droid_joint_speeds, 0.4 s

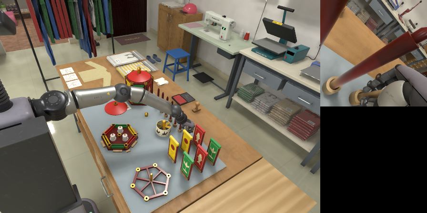R joints 114 89 -67 41 -119 27 162, -82 -769 59, 0 4 -100, -34 -94 -4, 6, tips 13 26 104, 20 43 105, 5 45 105, -8 34 54. Torso joints 831. Base. Camera -695 -153 931, 64 -44 -63, -53 -85 5

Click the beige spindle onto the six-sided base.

[-0.16, -0.22, -0.28, 0.24, 0.61, 0.21, -0.27, 1.00, -0.002, -0.004, 0.001, 0.000, 0.000, 0.000, -0.001, -0.005, -0.003, 0.000, 0.000, -0.006, 0.000, 0.000, 0.000, 0.000]
